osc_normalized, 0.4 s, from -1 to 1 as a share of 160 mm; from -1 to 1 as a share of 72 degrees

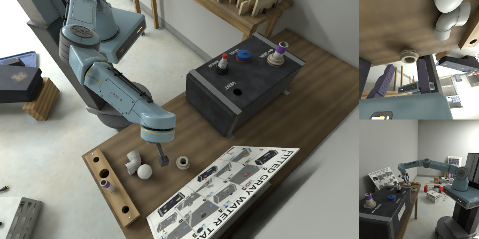R 527 -422 128, -34 15 -93, -50 -87 4, 53. Camera 732 -648 729, -20 47 -86, 93 37 -1

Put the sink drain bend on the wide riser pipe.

[-0.327, -0.400, -0.172, -0.022, 0.122, -0.038, -0.48]
